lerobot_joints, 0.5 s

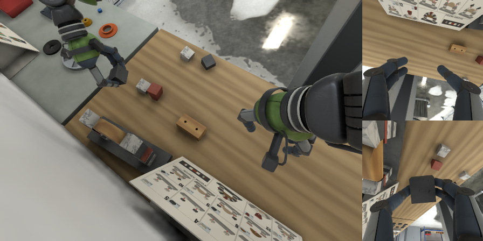R joints 33 39 62 42 -98 123, 606 -465 250, -19 21 -96, -80 -60 2, 38, tips 0 -27 144, 12 28 147, -12 28 147. L joints -21 24 100 36 -102 141, 530 -32 321, -12 -1 -99, 20 -98 -1, 60, tips 0 39 145, 12 -38 146, -12 -38 147. Torso joints 815. Base. Camera 722 -28 739, -23 -36 -91, -66 74 -13
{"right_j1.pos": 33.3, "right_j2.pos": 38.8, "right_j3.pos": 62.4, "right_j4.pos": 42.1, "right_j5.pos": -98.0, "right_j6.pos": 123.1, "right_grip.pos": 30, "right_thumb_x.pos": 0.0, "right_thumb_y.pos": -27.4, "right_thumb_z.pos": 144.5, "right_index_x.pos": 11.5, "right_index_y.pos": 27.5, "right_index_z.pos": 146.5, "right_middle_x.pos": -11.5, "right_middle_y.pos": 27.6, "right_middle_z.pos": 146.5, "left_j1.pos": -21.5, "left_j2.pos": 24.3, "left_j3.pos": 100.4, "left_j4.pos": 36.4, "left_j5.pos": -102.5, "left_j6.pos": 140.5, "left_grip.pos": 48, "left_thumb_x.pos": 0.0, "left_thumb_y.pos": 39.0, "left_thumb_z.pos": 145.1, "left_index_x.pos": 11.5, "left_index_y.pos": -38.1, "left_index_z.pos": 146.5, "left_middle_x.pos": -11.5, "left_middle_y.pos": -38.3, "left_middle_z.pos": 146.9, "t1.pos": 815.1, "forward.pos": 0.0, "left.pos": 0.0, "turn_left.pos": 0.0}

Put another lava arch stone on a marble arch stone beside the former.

{"right_j1.pos": 32.4, "right_j2.pos": 44.4, "right_j3.pos": 57.5, "right_j4.pos": 52.5, "right_j5.pos": -90.3, "right_j6.pos": 154.9, "right_grip.pos": 18, "right_thumb_x.pos": 0.0, "right_thumb_y.pos": -6.1, "right_thumb_z.pos": 136.9, "right_index_x.pos": 11.5, "right_index_y.pos": 8.6, "right_index_z.pos": 140.6, "right_middle_x.pos": -11.5, "right_middle_y.pos": 8.7, "right_middle_z.pos": 140.6, "left_j1.pos": -21.5, "left_j2.pos": 24.3, "left_j3.pos": 100.5, "left_j4.pos": 36.4, "left_j5.pos": -102.5, "left_j6.pos": 140.5, "left_grip.pos": 48, "left_thumb_x.pos": 0.0, "left_thumb_y.pos": 39.3, "left_thumb_z.pos": 145.1, "left_index_x.pos": 11.5, "left_index_y.pos": -37.7, "left_index_z.pos": 146.4, "left_middle_x.pos": -11.5, "left_middle_y.pos": -38.0, "left_middle_z.pos": 146.8, "t1.pos": 815.2, "forward.pos": -0.1, "left.pos": 0.1, "turn_left.pos": 0.0}
